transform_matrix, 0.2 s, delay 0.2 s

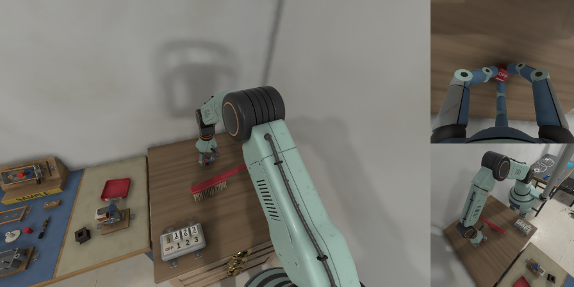R 585 53 21, -3 5 -100, 27 96 4, 22, tips 0 -17 144, 18 8 145, -19 8 145. Base. Camera 47 184 672, 68 -23 -70, -31 -95 0
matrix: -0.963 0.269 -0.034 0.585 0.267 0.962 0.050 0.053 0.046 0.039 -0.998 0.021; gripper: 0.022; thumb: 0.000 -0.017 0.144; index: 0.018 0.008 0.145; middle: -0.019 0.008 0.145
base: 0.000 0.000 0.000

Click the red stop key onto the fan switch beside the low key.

matrix: -0.958 0.286 -0.036 0.582 0.284 0.958 0.042 0.055 0.046 0.030 -0.998 0.035; gripper: 0.007; thumb: 0.000 -0.011 0.141; index: 0.003 0.002 0.138; middle: -0.004 0.002 0.138
